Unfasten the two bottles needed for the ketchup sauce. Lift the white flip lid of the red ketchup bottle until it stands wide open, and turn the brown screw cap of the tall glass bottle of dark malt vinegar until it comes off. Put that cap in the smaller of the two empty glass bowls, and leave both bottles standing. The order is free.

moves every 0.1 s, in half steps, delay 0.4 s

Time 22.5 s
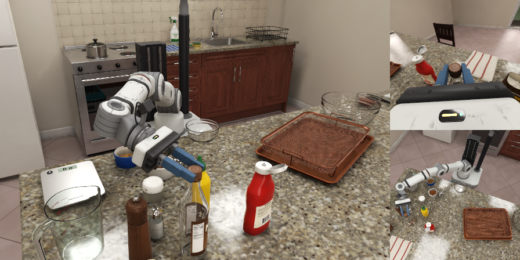C525 R505590385584534457454501411031e464579503

R498498501
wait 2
R500502500500502500500
R498504501500512500500
R497504499501526502500
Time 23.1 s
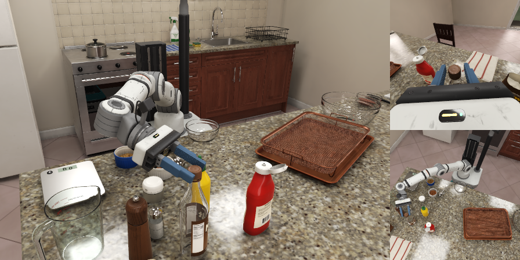C525 R505589386584534457454500411045e464578503

R498502501501542502500
R498502501501552502500
R496502502501558502500
R494502501501558502500
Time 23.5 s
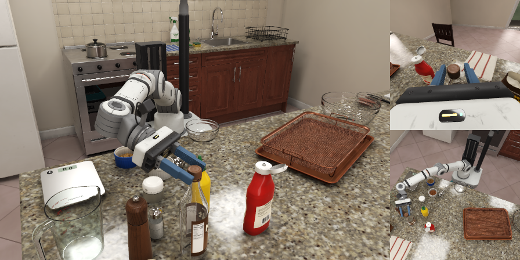C525 R504590385582534454451501413045e465575505

R493502499501558502500
R495502498501558502500
R496502500501560502500
R496500500500558500500
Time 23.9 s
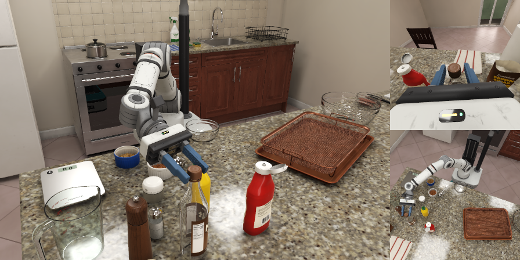C525 R504590385561534429424501435045e471555519

R496500500500558500500
R496500500501556502500
R496502502501556502500
R496500500500558500500
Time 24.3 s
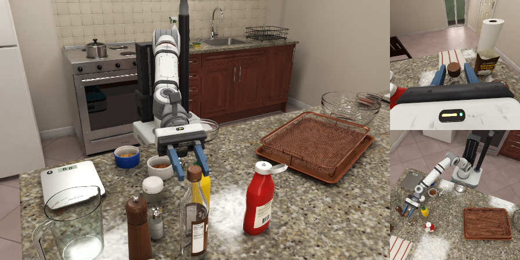C525 R503590384526535410404500472045e479547528

R497500499500560500500
R499498498500560500500
R499498498498558501500
R497498499498556501500
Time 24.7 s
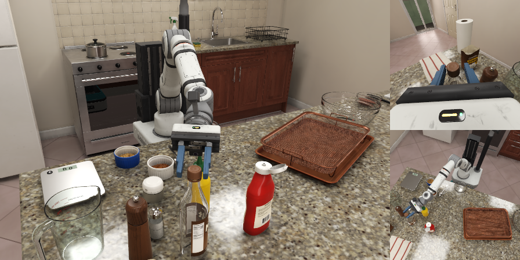C525 R502590385488535407401500513045e488548528

R500500500498546501500
R502502499498534501500
R500500500498518501500
R498500501
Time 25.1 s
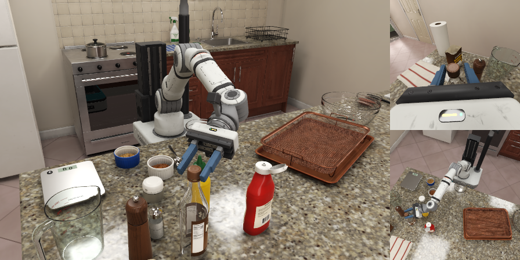C525 R501590385450535421415500553045e499560519

hold
R500498500500500500500
hold
hold
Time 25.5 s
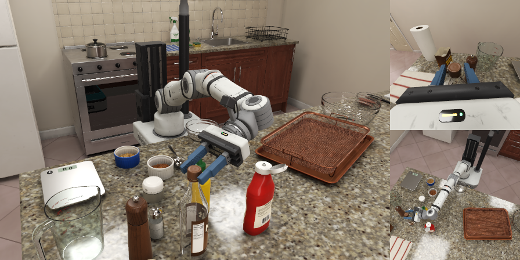C525 R501591385432535436432500573045e506578509

R499498503500500500460
R500500500500500500460
R500500500500500500460
R500500500500500500461
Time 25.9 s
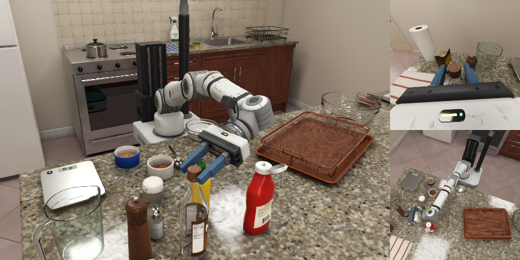C525 R501591385431535436432500573045e506579509

hold
hold
R500500500
R499508498500492500500
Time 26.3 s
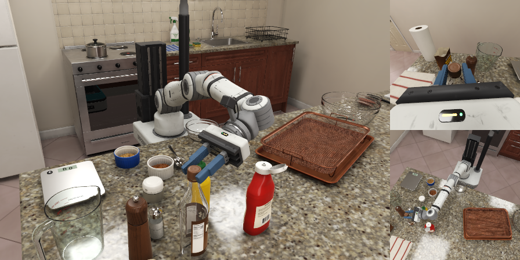C525 R501590385431535436432500573031e506579509

R500518496502484499500
R500520496502474499500
R502520495502468499500
R500520496502464499500
R502520495504462498500
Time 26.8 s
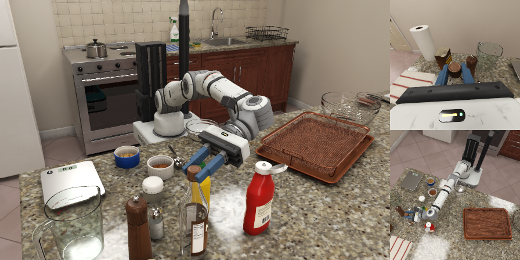C525 R501590385432534435430500572031e506577510

R502522495504462498500
R503522496504462498500
R503522496504462498500
R503522496504462498500
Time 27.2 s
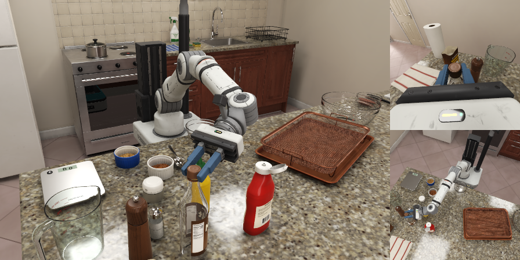C525 R501590384448534421417500555031e500562518

R505522496504462498500
R505522496504462498500
R505522497504462498500
R505522497504462498500
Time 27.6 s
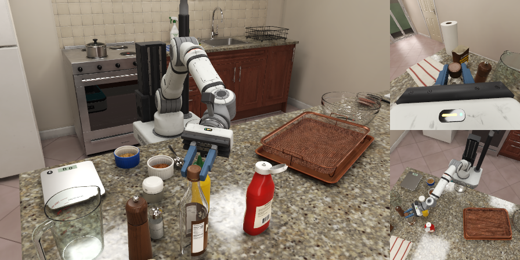C525 R502590384471534410405500530031e493552525

R505522497504462498500
R505522497504460498500
R508520498504460498500
R508520498504462498500
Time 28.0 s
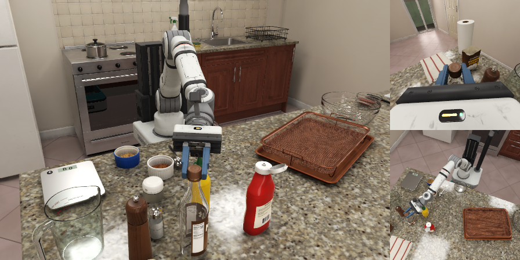C525 R503590384496534406400499504031e487548528

R508520498504462498500
R508520498504462498500
R508520498504460498500
R508520498504460498500
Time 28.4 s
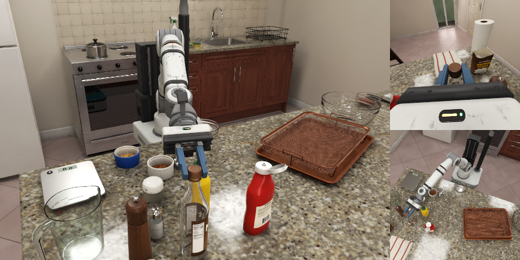C525 R504590384522534409403499476031e480547528

R510518498504460498500
R510518498504462498500
R508518498504462498500
R509518500504460498500
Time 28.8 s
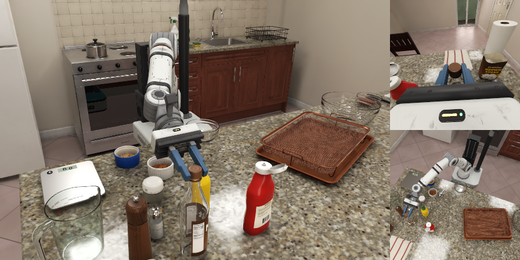C525 R504590384546534418413499451031e475550524

R508516498504460498500
R508516498502462499500
R508512498501470497500
R506508499501478497500
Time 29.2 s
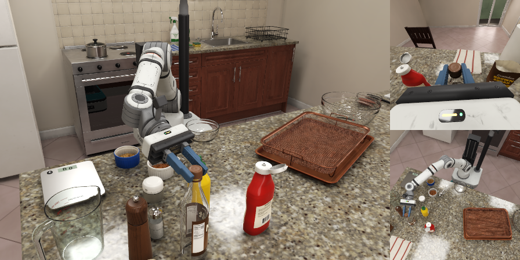C525 R505590385566535434429499429031e470558516

R504502500501486497500
R503496501
R503494501
R504494503499500498500
